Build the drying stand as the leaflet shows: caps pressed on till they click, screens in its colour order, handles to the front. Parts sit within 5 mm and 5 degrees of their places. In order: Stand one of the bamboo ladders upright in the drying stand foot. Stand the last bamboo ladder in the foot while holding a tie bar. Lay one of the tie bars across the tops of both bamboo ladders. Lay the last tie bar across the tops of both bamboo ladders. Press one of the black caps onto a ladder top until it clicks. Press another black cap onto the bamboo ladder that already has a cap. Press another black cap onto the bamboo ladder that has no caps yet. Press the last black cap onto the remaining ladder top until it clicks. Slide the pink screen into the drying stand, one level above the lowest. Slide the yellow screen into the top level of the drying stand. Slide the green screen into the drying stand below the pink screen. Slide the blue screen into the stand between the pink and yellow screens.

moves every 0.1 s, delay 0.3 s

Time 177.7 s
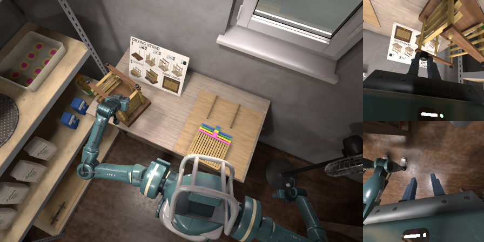C569 R650844257490599497599510489036e644746199 L423753380515575565403501523020e391752285

L498509500
hold
hold
hold
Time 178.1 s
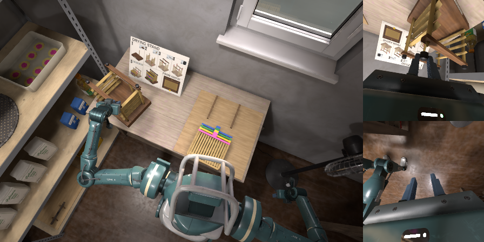C569 R650844257490599497599510489036e644745199 L412758377510574567401500515020e391755277

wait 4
L498504500
L497509501
L497511501
L499510500
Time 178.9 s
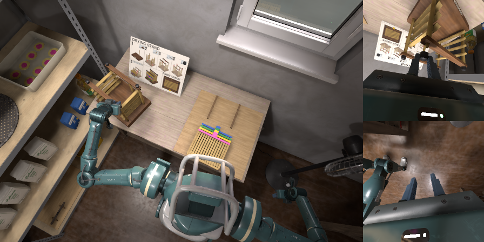C569 R650844257490599497599510489036e644745199 L412759377510574566401500514020e391755277

L500509500
L500510500
L500512500
L500514499
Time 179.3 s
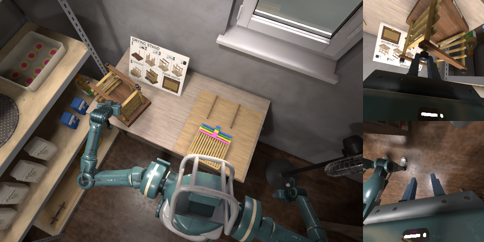C569 R650844257490599497599510489036e644745199 L412763377510574567401500515020e391756275

L500516499e501505496
L500521500
L499521501
L499520501
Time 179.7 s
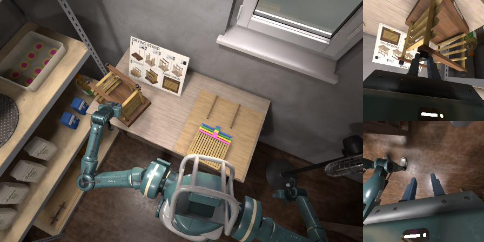C569 R650844257490599497599510489036e644745199 L412766377510572568401500514020e391757272

hold
hold
hold
L498508501
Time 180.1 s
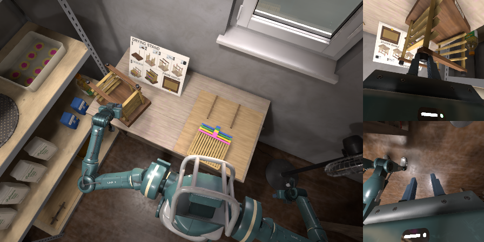C569 R651844257489599497599510489036e644746199 L412767377510571570401500514020e392758272

L498500501
L498497502
L500495500
hold
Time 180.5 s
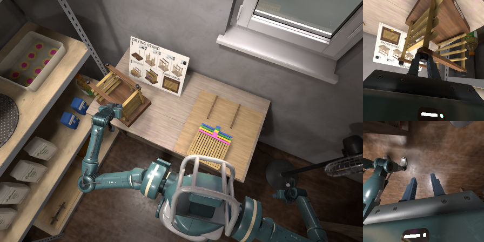C569 R650844257490599497599510489036e644746199 L412767377510572568401500514020e391757272

hold
hold
L500503500
L500506499499500501516
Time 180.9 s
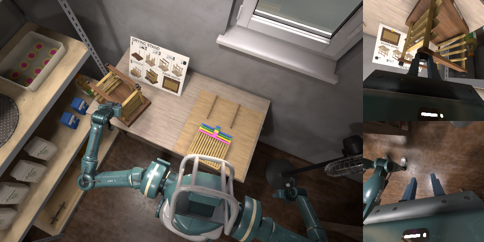C569 R650843257490599497599510489036e643746199 L411766377510574567401500514020e391756274

L500505499
hold
hold
hold
hold
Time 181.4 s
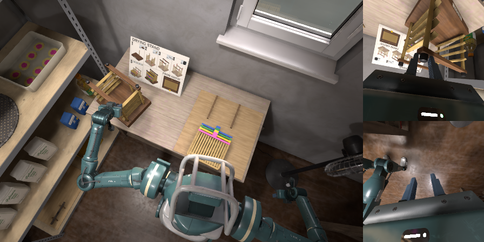C569 R650844257490599497599510489036e644746199 L411767377509574567401499514030e391756273

L500490489
L503481479499501501500e501503493
L521486480495502503500e499498503
L541500488491504506500e498489520
L554511495489504508500e498483532
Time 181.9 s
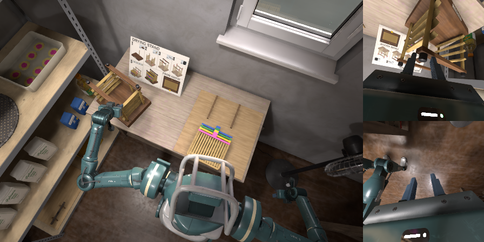C569 R650844257490599497599510489036e644746199 L411764374509574566401499514036e391757272

L556515497488504508513e500480541
L556517498488504507500e503482548
L555517498488504507500
L555517498488504506500
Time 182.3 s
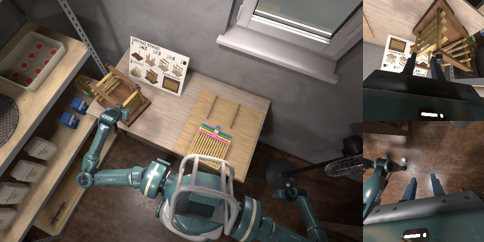C569 R650844257490599497599510489036e644746199 L425764370506581558402494519036e391753278

L556516498488504506500
L555516497489503505500
L556516497488503505500
L556516497488503505500
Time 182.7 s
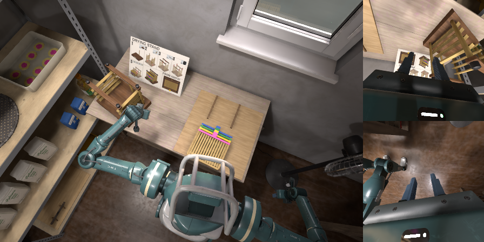C569 R650844257490599497599510489036e643746199 L452772369500591541404488527049e396744306

L557516497488503504500e544489553
L556515496488503504500
L556514496488503504500
L556516495488502503500
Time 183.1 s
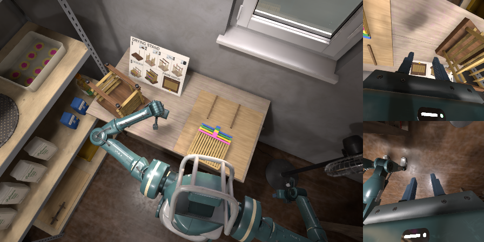C569 R650844257490599497599510489036e644746199 L475778368494597525407485533049e412740330

L556515496488502503500
L556515495488502503500
L556515495488502502500e559502521
L556515495488502502500
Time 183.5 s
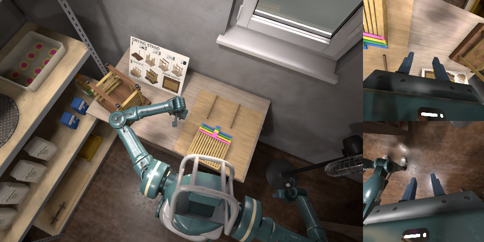C569 R650844257490599497599510489036e644746199 L495784366489599510408486538049e428738344

L557514495488501502500
L557514494488501502500
L557514494488501501500
L557514494488501501500
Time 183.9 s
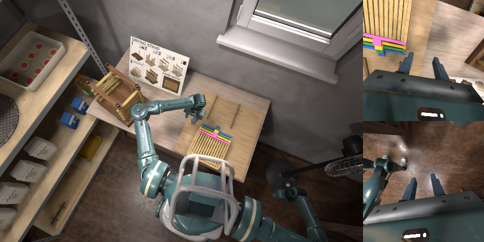C569 R650844257490599497599510489036e644746199 L521791364484598490410490543049e460741354

L555515495489500501500
L550520492490500500500
L540526489491500500500
L522528488494500500500
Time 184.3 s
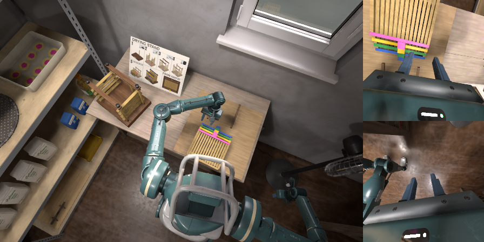C569 R650844257490599497599510489036e643746199 L545797361481594473411495545049e487746352

L506526490e506512496
L499518495e497505501
L499508498e497502501
L500502499
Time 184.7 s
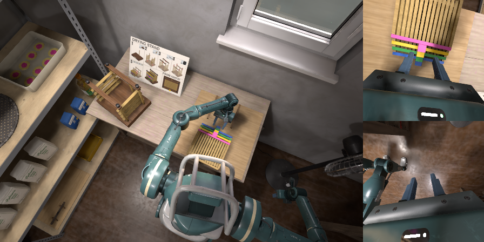C569 R650844257490599497599510489036e644746199 L559807357481591462411500545049e501753347

hold
hold
hold
L498510497
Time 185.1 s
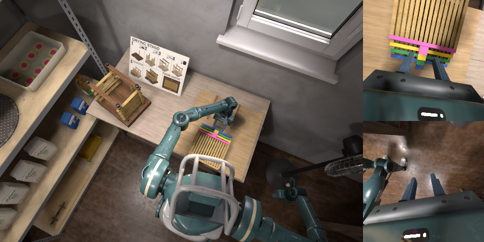C569 R650844257490599497599510489036e644746199 L559810356481591463411500545049e500753347

L495519493
L494525490
L495523491
L496521491
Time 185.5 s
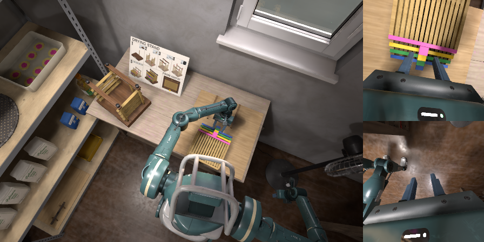C569 R650844257490599497599510489036e644746199 L558814354481591463411500545049e499756347

L496517493
L497511496
hold
hold
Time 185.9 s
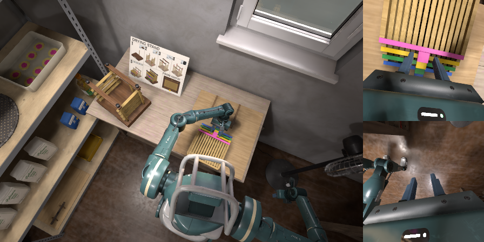C569 R650844257490599497599510489036e644746199 L556823351481591463411500545049e496761347

L500500500500500500460
L500500500500500500460
L500500500500500500460
L500500500500500500465
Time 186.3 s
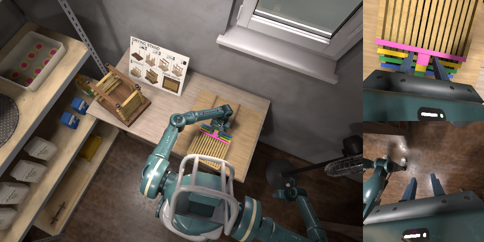C569 R650844257490599497599510489036e644746199 L555824350481591463411500545044e496761347

hold
hold
hold
hold
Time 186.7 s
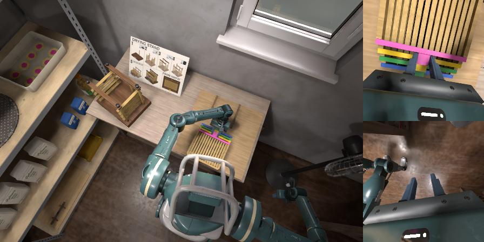C569 R650844257490599497599510489036e644746199 L555824350481591463411500545029e496761347

L499484500
L496468500500498500500e491481508
L482462501499494499500e471481513
L466467502497489499500e454487515
L453480503496485499500e440495513
L447492503495482499500
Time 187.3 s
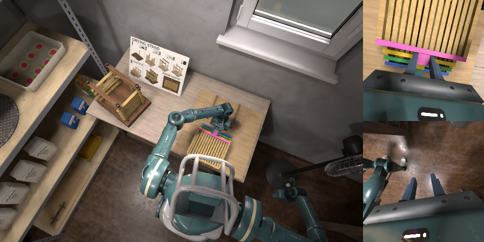C569 R650844257490599497599510489036e644746199 L553814350483591463409500542029e490756350

L445498501495481499500
L445499500495481499500
L445499498496482500500
L445499497496481500500
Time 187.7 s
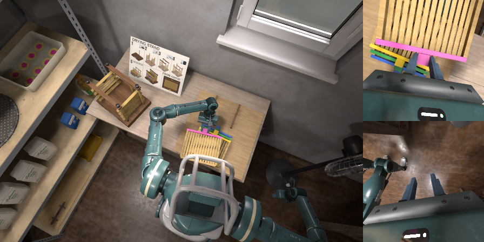C569 R650844257490599497599510489036e643746199 L535809352494590456403504522029e470755354

L445499496496481500500e439496478
L445499495496481500500e441492473
L445499494497481501500
L445500492497481501500
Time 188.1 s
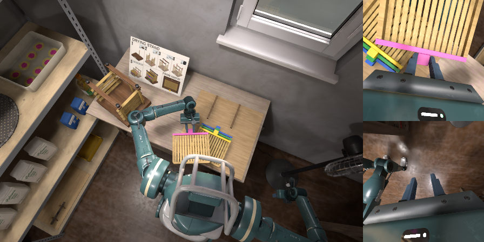C569 R650844257490599497599510489036e643746199 L509809351509587452401505491029e436755347

L446499491497481501500
L446499489497480501500
L447499488497480501500
L447500486497481502500
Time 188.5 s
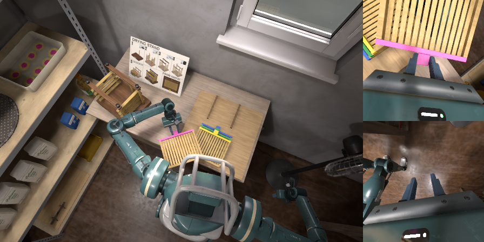C569 R650844257490599497599510489036e644746199 L487809348522585453407504464029e413751331

L448500485497481502500
L449500484497481503500
L448500482497481503500
L449500481498481503500e486482448
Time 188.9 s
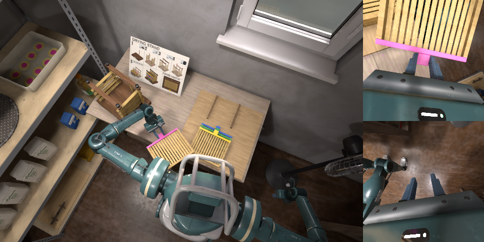C569 R650844257490599497599510489036e644746199 L464809342533585458421501439029e398744310

L450500479498481503500e490484448
L450500477498481504500e495485451
L450500477497481504500e498484452
L450500476497481504500
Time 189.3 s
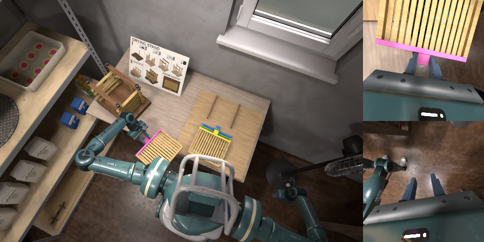C569 R650844257490599497599510489036e643746199 L443809334540585466441495419029e391737288

L451499477498481504500
L452500479498481504500
L452499482498481504500
L453499485499481504500
